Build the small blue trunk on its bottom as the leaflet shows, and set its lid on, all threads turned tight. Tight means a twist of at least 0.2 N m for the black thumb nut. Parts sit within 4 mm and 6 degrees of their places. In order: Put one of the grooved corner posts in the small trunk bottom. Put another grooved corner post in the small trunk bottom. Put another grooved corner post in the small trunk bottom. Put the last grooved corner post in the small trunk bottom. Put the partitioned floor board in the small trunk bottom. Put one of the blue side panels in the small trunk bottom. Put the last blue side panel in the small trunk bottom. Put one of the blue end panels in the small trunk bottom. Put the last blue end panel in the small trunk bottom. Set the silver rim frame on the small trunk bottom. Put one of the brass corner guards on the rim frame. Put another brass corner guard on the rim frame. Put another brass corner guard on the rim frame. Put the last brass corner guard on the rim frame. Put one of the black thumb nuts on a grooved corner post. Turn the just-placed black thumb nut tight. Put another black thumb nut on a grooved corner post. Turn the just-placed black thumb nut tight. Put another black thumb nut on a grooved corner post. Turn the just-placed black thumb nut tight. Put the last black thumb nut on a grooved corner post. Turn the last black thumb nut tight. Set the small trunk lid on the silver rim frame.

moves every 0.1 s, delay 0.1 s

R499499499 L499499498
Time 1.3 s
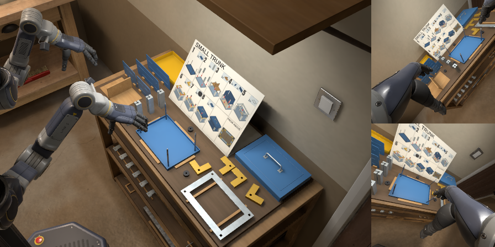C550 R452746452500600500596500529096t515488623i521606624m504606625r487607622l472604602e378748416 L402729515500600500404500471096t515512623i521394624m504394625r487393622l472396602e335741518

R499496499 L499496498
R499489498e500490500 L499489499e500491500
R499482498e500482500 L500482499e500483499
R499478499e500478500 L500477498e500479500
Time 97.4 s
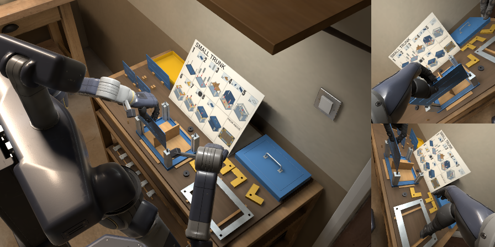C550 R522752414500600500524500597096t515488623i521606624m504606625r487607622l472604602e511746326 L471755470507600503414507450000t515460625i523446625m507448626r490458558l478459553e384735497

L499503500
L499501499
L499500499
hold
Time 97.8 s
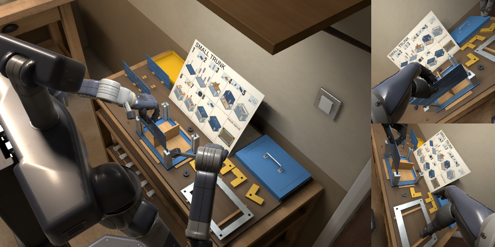C550 R522752414500600500524500597096t515488623i521606624m504606625r487607622l472604602e511746326 L471757470507600503414507450000t515460625i523446625m507448626r490458558l478459553e383736496

hold
L500504499
L500510499
L499518499
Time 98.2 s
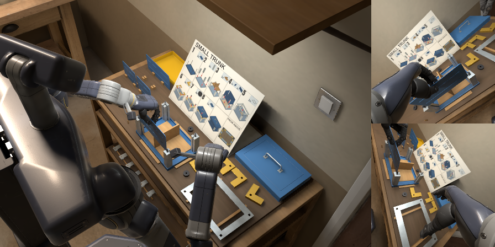C550 R522752414500600500524500597096t515488623i521606624m504606625r487607622l472604602e511746326 L471759470507600503414507450000t515460625i523446625m507448626r490458558l478459553e382737495

L499525499499500501500e488505493
L499528500e488504493
L499528499e489505492
L499524499e491504493
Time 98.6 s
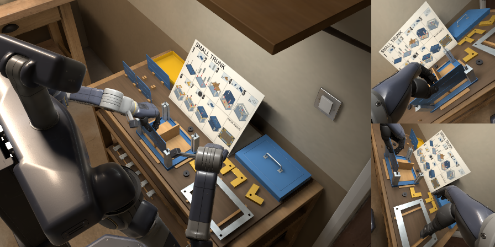C550 R522752414500600500524500597096t515488623i521606624m504606625r487607622l472604602e512746326 L471771470506600502413506450000t515460625i523446625m507448626r490458558l478459553e377739492

L499520499
L499514499
L499510500
L499506499
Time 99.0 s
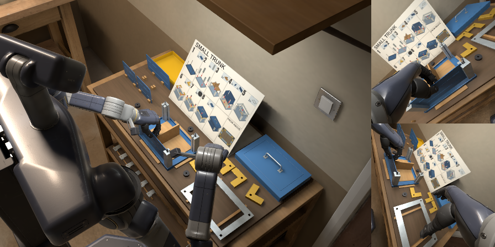C550 R522752414500600500524500597096t515488623i521606624m504606625r487607622l472604602e512746326 L471778470506600502414506450000t515460625i523446625m507448626r490458558l478459553e374741490

L499503499
hold
hold
L499498500499500501500
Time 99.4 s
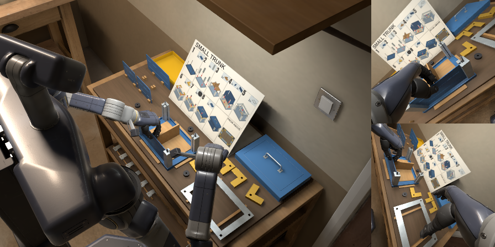C550 R522752414500600500524500597096t515488623i521606624m504606625r487607622l472604602e512746326 L471779470506600502414506450000t515460625i523446625m507448626r490458558l478459553e374741490

L499496500498500501500
L499495500497501500500
L499495500497501500500
L499499500
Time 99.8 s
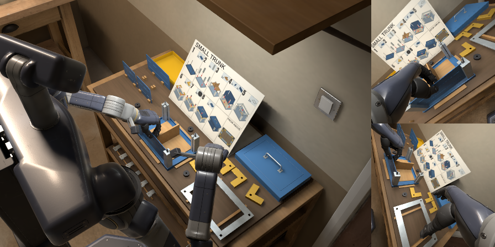C550 R522752414500600500524500597096t515488623i521606624m504606625r487607622l472604602e512746326 L471778470505600499413504451000t515460625i523446625m506448626r490458558l478459553e374740490

L499504499
L499504499501500498500
L499502499502501497500
hold
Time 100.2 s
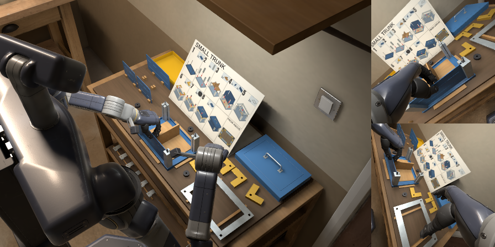C550 R522752414500600500524500597096t515488623i521606624m504606625r487607622l472604602e512746326 L471779470507600499413506451000t515460625i523446625m506448626r490458558l478459553e372740489

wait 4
Lt499496499i500501500m500502499
Lt500501500i500501500m500501500
Lt500502500i500499500m500498500
Lt500503500i500497500m500497500
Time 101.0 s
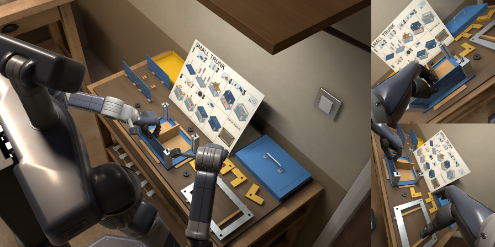C550 R522752414500600500524500597096t515488623i521606624m504606625r487607622l472604602e512746326 L471779470507600499413506452000t515461625i523446626m507448626r490458558l478459553e372740489

Lt500503500i500495500m500496500
Lt500506500i500493500m500491500r500500502l500500501
Lt500504499i500496500m500493499r500500503
Lr500502506l501503503
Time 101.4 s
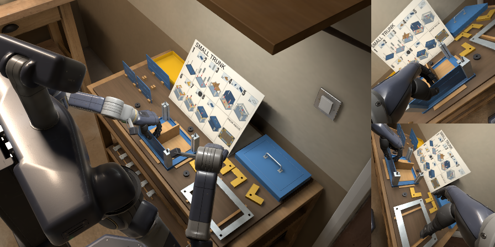C550 R522752414500600500524500597096t515488623i521606624m504606625r487607622l472604602e512746326 L471779470507600499413506452012t515467625i523439625m507440626r490458559l478459553e372740489

Lm500499499l501502504
Lr500501502l500500503
L500497500t500503500i500498500m500498500r500500502l500500503
L499492500r500500502
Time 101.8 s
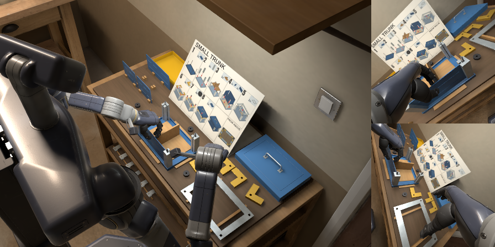C550 R522752414500600500524500597096t515488623i521606624m504606625r487607622l472604602e512746326 L471779470507600499413506451014t515468624i523439625m507438625r490459563l478460557e372740489

L499485502l500500502
L499478506l501500501
L499476515500499500500r500500501
L499481528
